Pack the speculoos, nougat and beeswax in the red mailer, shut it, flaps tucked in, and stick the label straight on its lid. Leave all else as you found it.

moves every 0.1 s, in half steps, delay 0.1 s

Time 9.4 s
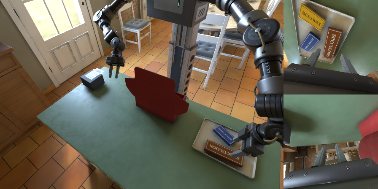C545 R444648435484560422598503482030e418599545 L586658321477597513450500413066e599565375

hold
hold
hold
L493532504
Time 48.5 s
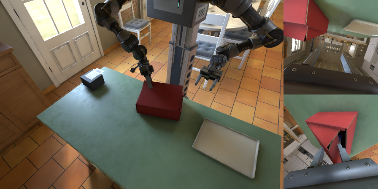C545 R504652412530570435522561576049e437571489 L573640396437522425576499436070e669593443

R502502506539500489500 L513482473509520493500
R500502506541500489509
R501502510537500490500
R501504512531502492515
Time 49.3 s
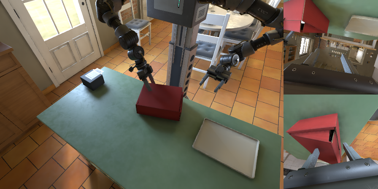C545 R505655415538585464527527592078e442567483 L575637392432526432570500429070e670582431

R499542504469500508500
R499534502474500509500
R499522502485500506500
R500502500494500502500
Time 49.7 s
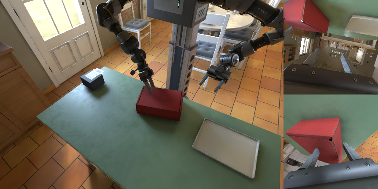C545 R505662416534579449525545586078e440574487 L575637392432526432570500429070e670582431

R495458504498500501500
R486416510498502501460e469440507
R458410530495506504460e445430527
R433434552491510507460e435446549
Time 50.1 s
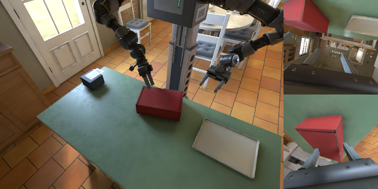C545 R503651417533579447526546585078e437569488 L575637392432526432570500429070e670582431

R412458566488514509462e424464571
R407472569488514509500e425480583
R404482572488514509500e430492592
R404482572486514510500e433498603
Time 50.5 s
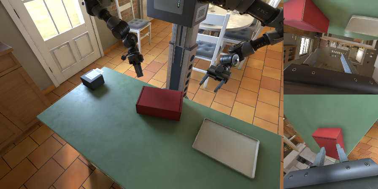C545 R483642432521575438531555577035e419560505 L575637392432526432570500429070e670582431

R406490572486514510500e439506610
R404496574488516509500e444514621
R404504574488516509500e452524629
R404506572486514510500e464528634
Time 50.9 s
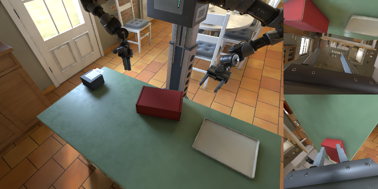C545 R463641447509570429534564568035e408562529 L575637392432526432570500429070e670582431

R404516572486514510500
R406520572486514510500
R407526571488514509500
R407528571488514509500
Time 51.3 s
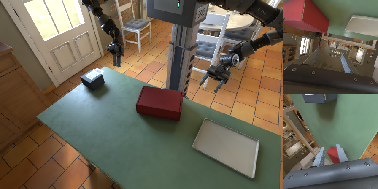C545 R443645462497564423536572559035e404570557 L575637392432526432570500429070e670582431

R409532570486514508500
R407536571486514510500
R407536571488514509500
R412532566488514509500
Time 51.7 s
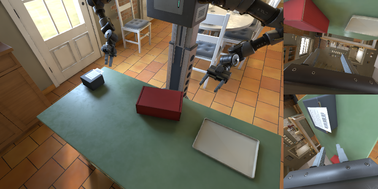C545 R425652476486557419536579549035e408575577 L575637392432526432570500429070e670582431

R445520542491510507500
R480508516
hold
hold
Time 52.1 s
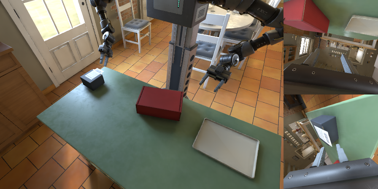C545 R417654481480553417536582544035e409576582 L575637392432526432570500429070e670582431

hold
hold
hold
hold
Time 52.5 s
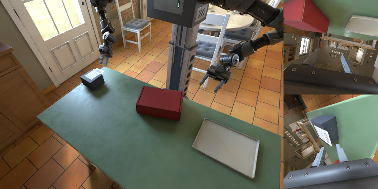C545 R417654481480553418536582544035e409576582 L575637392432526432570500429070e670582431

L500500500
hold
hold
R482514486500498500495
R465526472500496500500
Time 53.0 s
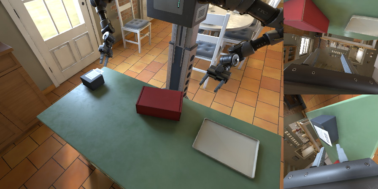C545 R418654481480553418536582544035e409576582 L575637392432526432571500429070e670582431

R462528467
R471520471500498500482
R484500480
R493484489
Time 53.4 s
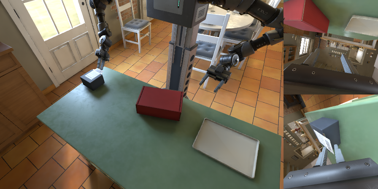C545 R411659475482553417535582545016e409578576 L574637392432526432571500429070e670582431

R495482497
R498492501
hold
R500502500500500500487
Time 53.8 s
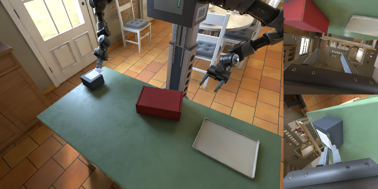C545 R410657474482553417535582545012e408577576 L575637392432526432570500429070e670582431

hold
hold
hold
R505504505
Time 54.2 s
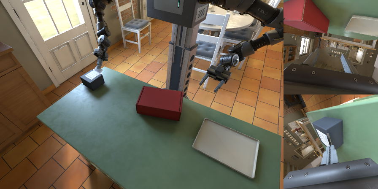C545 R409656473482552417535583544000e408577576 L575637392432526432571500429070e670582431

R506482507503500497500
R509454510e493462521
R512434513e493452529
R511428511e496456530
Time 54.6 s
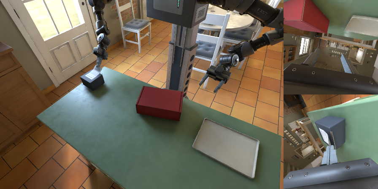C545 R410650475482553417535582545000e407571580 L574637392432526432571500429070e670582431

R516428504500498500500e497458526
R523432494
R546450473500494500500
R570470452500492500500
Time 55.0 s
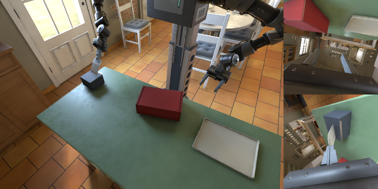C545 R413637476482553417535582545000e407565583 L575637392432526432570500429070e670582431

R584486437500490500500
R589496432500490500500e491528415 L498500501502502499460
R593500429500490500500e493528407 L484504500504508493460
R593502431499490498500e499530405 L466506499505514488460
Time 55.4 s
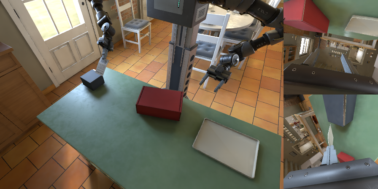C545 R432633462488553416532582548000e405569567 L574637393431527433570500428066e670581430

R591502431499490498500e505530403 L456506498506518486460
R591502431500490500500e510530402 L454506500508520483460
R591500431500490500500e516526398 L456506500510520483470
R591500431500490500500e521522397 L456506500510520483500
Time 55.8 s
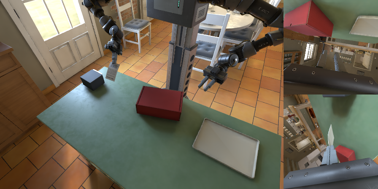C545 R450634448495553415529582550000e407576546 L565639392427538443560496420010e666577420

R591502431500490500500e528520397 L458506499508520483500
R591500431500490500500e534516395 L457506501508520483500
R592500433500490500500e538512398 L459506501508520483500
R590500434500490500500e545510400 L459506501510520483500
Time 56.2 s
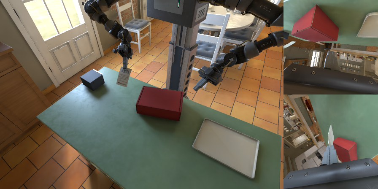C545 R469634434501553415525582552000e414579525 L557640392425549456548495413000e661573411

R591500431500490500500e551510405 L461506500510520483500
R590502434500490500500e556508408 L461506500508520483500
R592500433500490500500 L459506501508520485500
R590500434500490500500 L461506500510520485500
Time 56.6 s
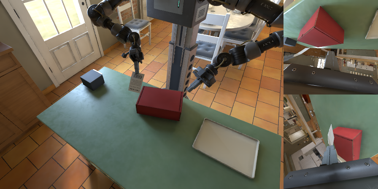C545 R488634420506553415521582553000e425581506 L548642392426560469535495406000e656572405

R592500433500490500500 L461506500510520483500
R590500434500490500500e573506426 L461506502507520481500
R590500434500490500500e574502430 L461506502508520483500
R584500437500490500500e572502439 L465504499508518483500
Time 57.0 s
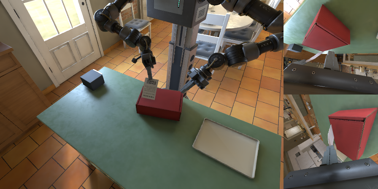C545 R507634407512553416517582554000e440583491 L540643392430570483522498402000e649579400

R555500460 L477504500507512488500
hold
hold
hold
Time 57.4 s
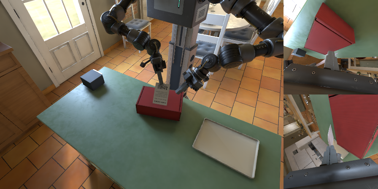C545 R517635399515553417516582555000e446583487 L536644391434575490515500401000e644582398

L501498502
hold
hold
R500500500 L501500498
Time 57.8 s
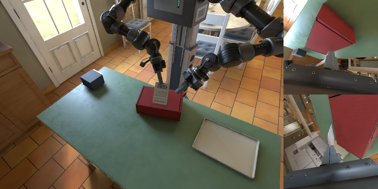C545 R516635400515553417516582555000e446583487 L536643392434575490515500401000e644582397

R500500500
L500500500
hold
hold
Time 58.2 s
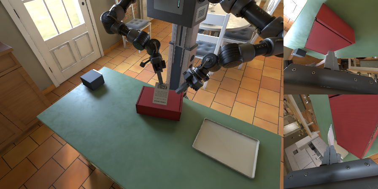C545 R516635400515553417516582555000e446584487 L536643392434575490515500401000e644582397

R494522510499496498500
R491542519499494498500 L494502502
R493552529499496498500 L467508509
R502548531 L438516517
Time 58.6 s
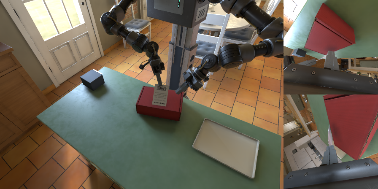C545 R515641403518553417515582555000e444587489 L534644392434575490515500401000e642584397

R508550529 L422522519
R507550525e511526509 L424528519
R505546519e510522508 L436540517
R504540514e510520506 L450548516
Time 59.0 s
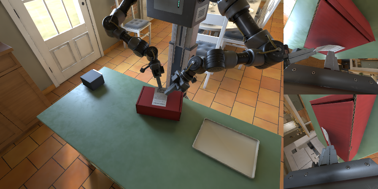C545 R516650408518553417515582555000e445591492 L520649395434575491515500401000e631596397

R504524507 L472546510
R503508503500500500514 L491538505
L500522500
R501500502
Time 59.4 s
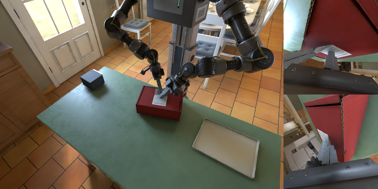C545 R517655409518553417515582555008e447594492 L515657397434574490515500401000e625605401

hold
R502498506
R502496514
R507496527
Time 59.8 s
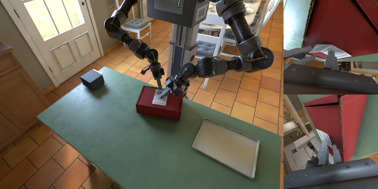C545 R517654410518552417515582555014e447594493 L515657397434574490515500401000e625605401

R510494537
R511494532502500499500
R505494505512500497500
R499494473523502494500 L502504499
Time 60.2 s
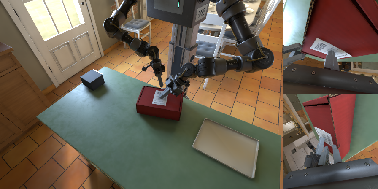C545 R519653416518555418516580557014e445595494 L515657397434574490515500401000e625605401

R492492455529502494500 L500492492
R492494455529504494500 L497478480
R492506463524502496500 L489478461
R495518472518502497500e525488477 L485492454
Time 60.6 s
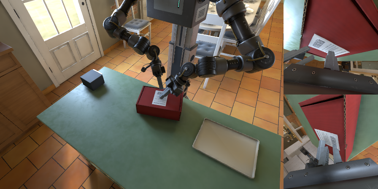C545 R518652408519567428520569570014e447592491 L514655394434575490515500401000e624604399

R494526485e517496487 L489514466
R498526494 L496526486
R501520502 L502522499
hold
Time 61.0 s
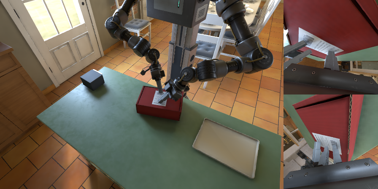C545 R517656405519571432521565573013e451592488 L513657388434574490515500401000e622604399

hold
R497476505 L507476502
R488442509502498499540 L517442502499500498540
R468426521500500500540 L537426500500500500540
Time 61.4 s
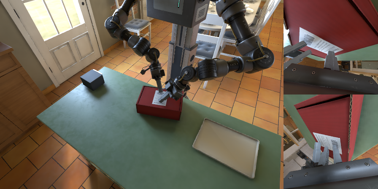C545 R517653405520571432521565573014e450591488 L514654388434574490515500401000e622603398

R452440536500500500540 L560438506500500500540
R440454546500500500537e435466534 L576454506500500500540
R432464548 L580466505500500500539
R429472551 L584472504
